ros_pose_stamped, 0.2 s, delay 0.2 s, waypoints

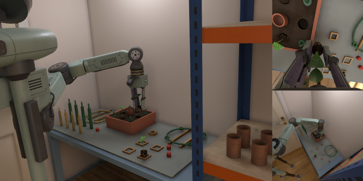R 722 -128 157, -1 -1 -100, -1 -100 1, 23. Base. Camera -314 -734 543, 83 50 -25, 50 -87 -7
pose: {position: {x: 0.7223, y: -0.1283, z: 0.1567}, orientation: {x: 1.000, y: -0.006, z: -0.004, w: 0.003}}
gripper: {position: 0.0230}
base: {forward: 0.0000, left: 0.0000, turn_left: 0.000}

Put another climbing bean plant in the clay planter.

pose: {position: {x: 0.7722, y: -0.0372, z: 0.1649}, orientation: {x: 0.997, y: -0.071, z: -0.001, w: 0.003}}
gripper: {position: 0.0221}
base: {forward: -0.0004, left: 0.0000, turn_left: 0.000}
